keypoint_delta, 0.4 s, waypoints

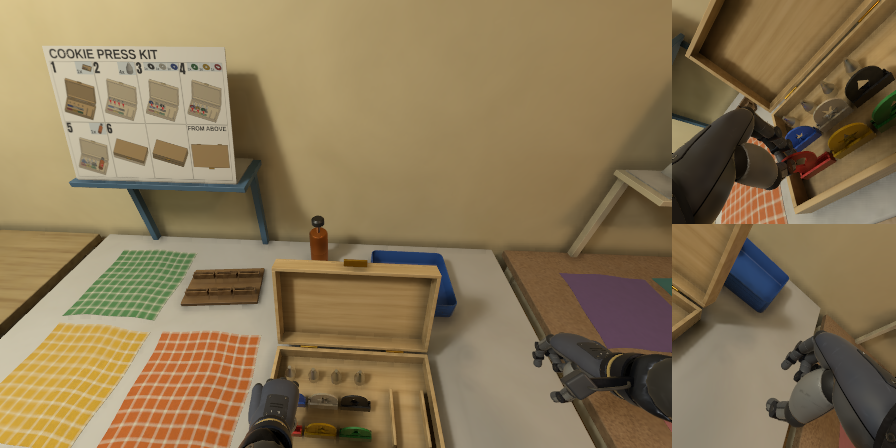R 379 536 236, 0 100 -1, 3 1 100, 27, tips 15 18 124, 15 76 125, 6 44 75, -10 40 66, -22 39 59. L -99 602 197, -19 98 10, -6 9 -99, 0, tips 15 -38 124, 23 -51 125, 6 -52 125, -10 -43 56, -22 -42 51. Base. Head 1 38. Camera 689, 0 62 79, 100 0 0

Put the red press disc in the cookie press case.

R500500500500500504500500495t500500500i500499500m500500500r500500500l500500500 L500509503501501494500501503t501486495i498508497m499507496r500500500l500500500
